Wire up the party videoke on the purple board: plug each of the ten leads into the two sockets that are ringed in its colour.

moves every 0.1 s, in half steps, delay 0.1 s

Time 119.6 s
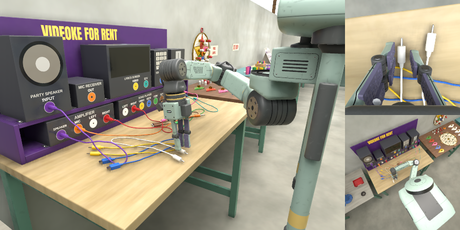C518 R507584431512599490438500422024e555535507

R500514500e500506500
R497502503
R492498506
R489500509
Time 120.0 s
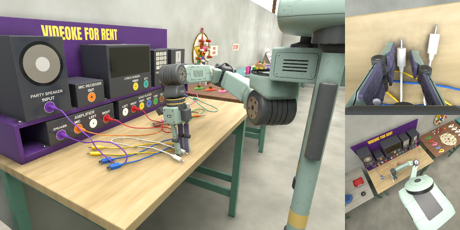C518 R507586431512599490438500422024e555536507

R488500510
R488500510
R488502510
R491504508
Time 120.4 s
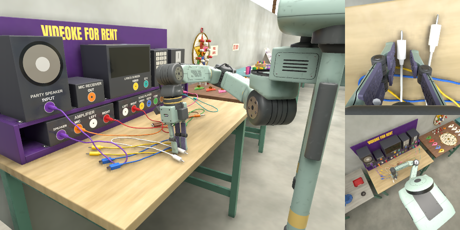C518 R504586433512599490438500422024e555537507

hold
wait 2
R498502501500500500476
hold
hold
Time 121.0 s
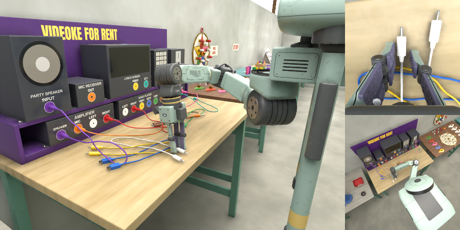C518 R504586434512599490438500422024e555537507

hold
hold
hold
hold
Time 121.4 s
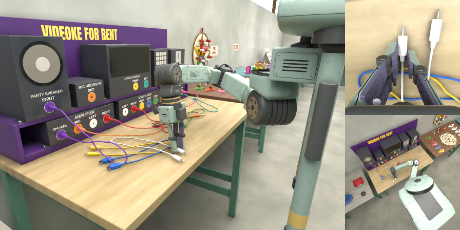C518 R504587434512599491438500422013e555537507

hold
R493484501
R484454505e492470493
R471434508500514500500e494454492
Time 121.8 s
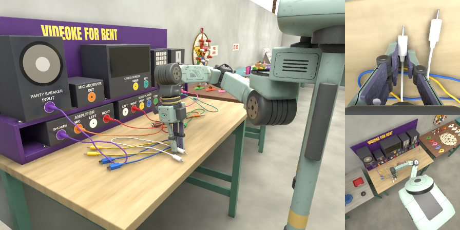C518 R503584434512599490438500422012e554535507

R457432514500542500500
R447442517500566500500
R444454520500578500500e507450489
R444464520500582500500e510450490
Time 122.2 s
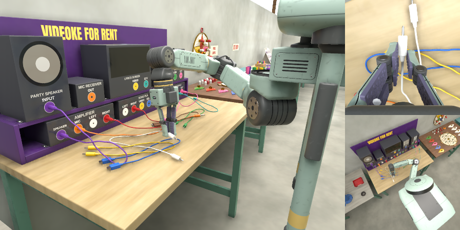C518 R495572437509599488419500441012e553527506

R444472520498584501500e508456488
R444480517498584501500e508458488
R447484517500584500500e497480493
R445486518501586502500e489490493
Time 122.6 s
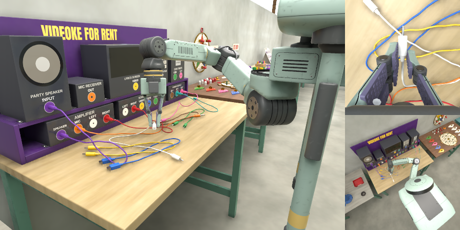C518 R483566441501599484400500498012e555518503

R447492517501586502500e480508498
R448494519500586500500e481498495
R447496520500588500500e475502495
R447500520501586502500e475496492
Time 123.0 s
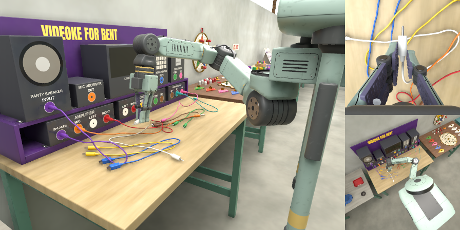C518 R470563445490599488423501564012e550517501

R445504518501588502500e468508492
R445506521500588500500e464500488
R445510521498584501500e460502486
R444512520501584502500e457506486
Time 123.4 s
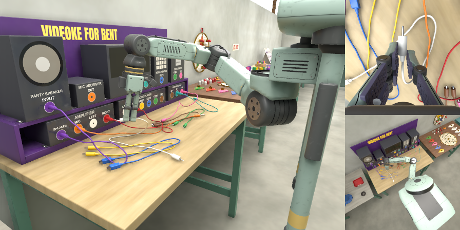C518 R458564450485599496478500598013e542517499

R442518521501582502500e454502481
R438524525500580500500e451496475
R435528527501572502500e452494472
R439532526501552502500e458504477
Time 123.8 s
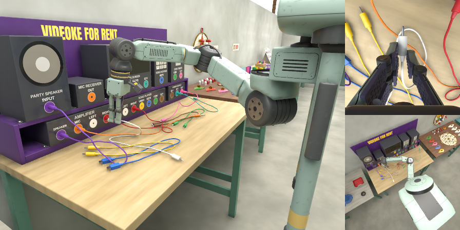C518 R447568454486599505530500595013e534517495

R448534524501524502500e467514485
R464528519e478516492
hold
R497502503
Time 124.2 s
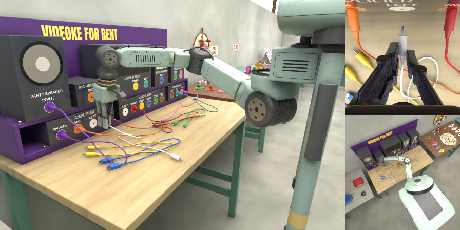C518 R435575459487599509552500585013e526520491

R500498500
hold
R496500501
R489500506498498501500
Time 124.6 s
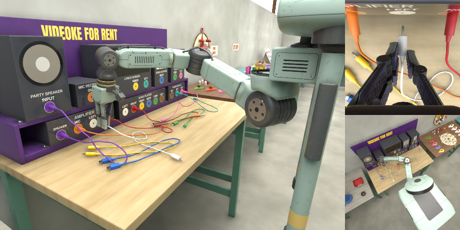C518 R435575459486599509552500585013e525520491

R485500510
R485500510
R487500506
R491500505
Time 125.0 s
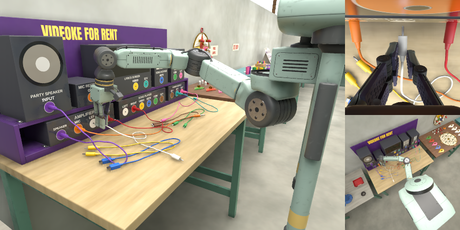C518 R433575461486599508551501586013e524521491

R493500503
R494500505
hold
hold
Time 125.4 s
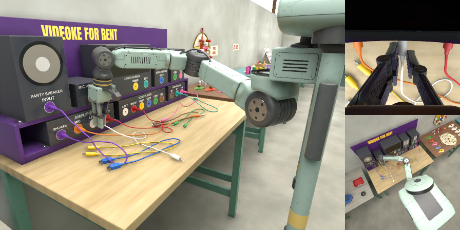C518 R431575462486599508551500586012e523521490

hold
R486500509501500502500
R477500513503500503500
R476500515504500505500
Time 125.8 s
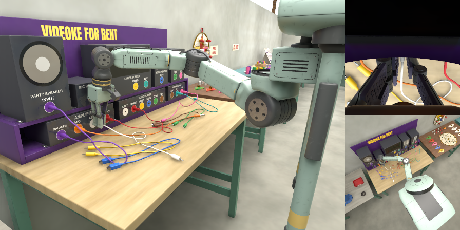C518 R430575462487599508551500586013e522522489

R476500515
R476500515
hold
hold
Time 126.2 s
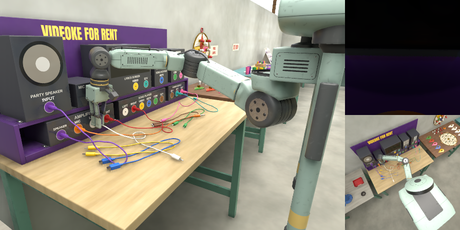C518 R428575463487599508551500586013e521522489

R492498506502500506500e507492502
R498498501501500504500e507490502
R501498502500500503500
hold
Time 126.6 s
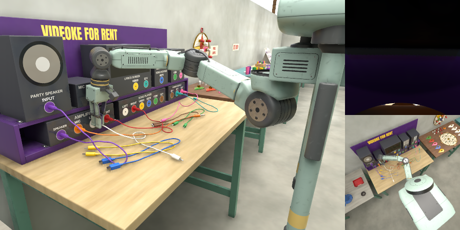C518 R428575463486599508551500586012e522521489

hold
R500498500500500500510
R500498500500500500505
hold
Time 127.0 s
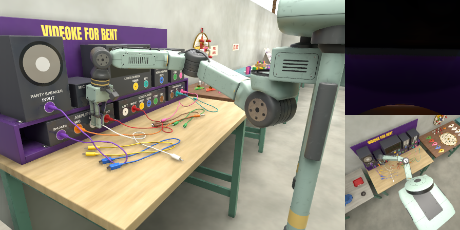C518 R429575463486599508551501586018e522521489

hold
R505502496501502502500
R514506489
R517506486501502502500
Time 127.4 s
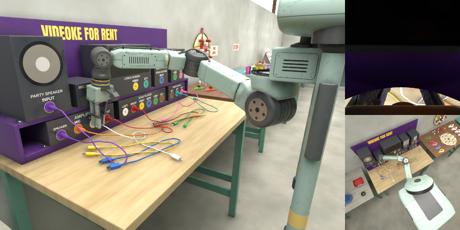C518 R430575462485599508552500586018e523521490

hold
R503502500
hold
R500500500
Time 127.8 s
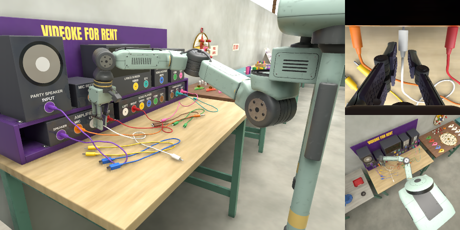C518 R431576461485598509552500585018e524521490

R499500498500500500482
hold
R500500500
hold
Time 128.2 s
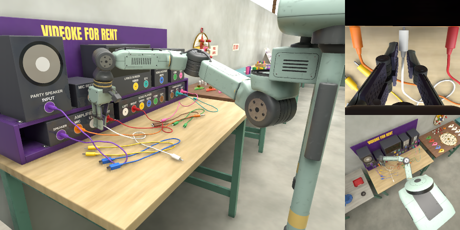C518 R431576461485598509552500585010e524521490

hold
hold
hold
hold
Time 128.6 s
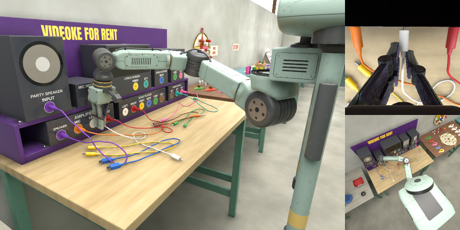C518 R431576461485598509552500586009e524521490

R495500504
R488500510501500502500
R480500514504500505500
R472500520505502506500
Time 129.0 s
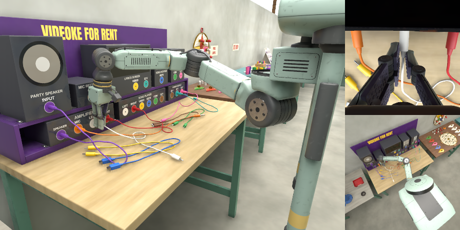C518 R431576461486599508551500586009e523522490

R471500521
R471500521505502509500
hold
hold
R477500516503502510500
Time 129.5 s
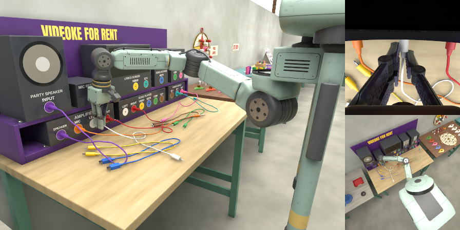C518 R431576461487599509551499586009e522522490

R480500514502502509500
R475500517505502509500
R468500521506502511500
R466500522
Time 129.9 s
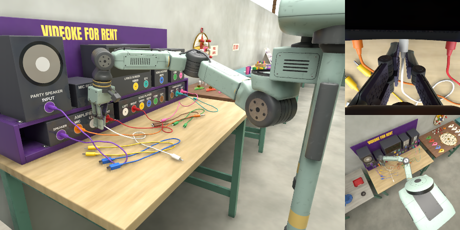C518 R431576461486599509551500586009e522522490

Re500492497
hold
hold
R484500513503502507500
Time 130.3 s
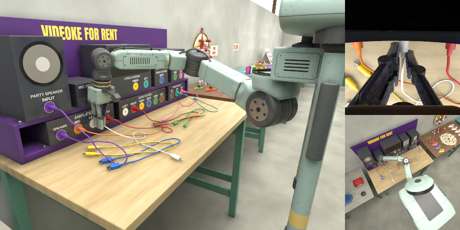C518 R431576461487599509551499586009e522521489

R498498504501502504500
R501498502
hold
R500498503
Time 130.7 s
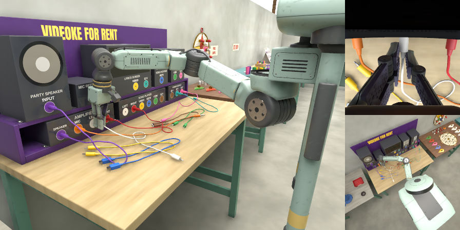C518 R431576461485599509552500586009e523521490

hold
hold
R494498505
R489498509501500502500
R484498513504500505500
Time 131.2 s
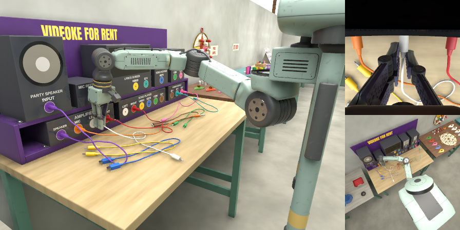C518 R431576461486599509552500586009e523521490

R480498516
R477498519503502507500
R477498519
R481498518503502507500
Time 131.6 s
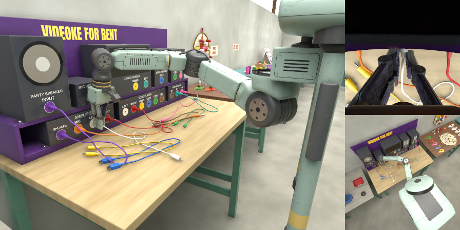C518 R430576462486599508551500586009e522522490

hold
hold
R492498509503502503500
R501498502501502502500
R503498500
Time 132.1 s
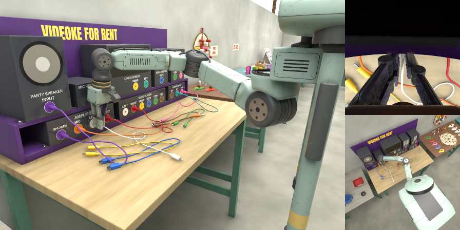C518 R430576462485599509551500586009e523522490

R503496500500502500500
hold
hold
R503498500500502500529
